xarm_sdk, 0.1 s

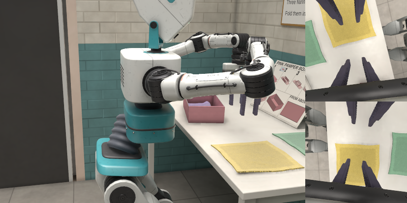R 408 -157 162, 1 8 -100, 100 -9 0, 40. L 420 -22 162, -1 -7 -100, -99 10 0, 40. Base. Camera -167 -1275 536, 17 95 -27, 99 -17 1
right.set_servo_cartesian([408.3, -157.3, 162.1, 179.9, -4.3, 84.6])
right.set_gripper_position(266)
left.set_servo_cartesian([420.5, -21.5, 162.1, 179.9, -4.1, -95.8])
left.set_gripper_position(263)
base.move(0.0, 0.0, 0.0)

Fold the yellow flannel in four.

right.set_servo_cartesian([410.8, -193.2, 146.1, 179.8, -3.6, 86.1])
right.set_gripper_position(299)
left.set_servo_cartesian([419.3, -40.9, 146.1, 180.2, -3.0, -94.3])
left.set_gripper_position(296)
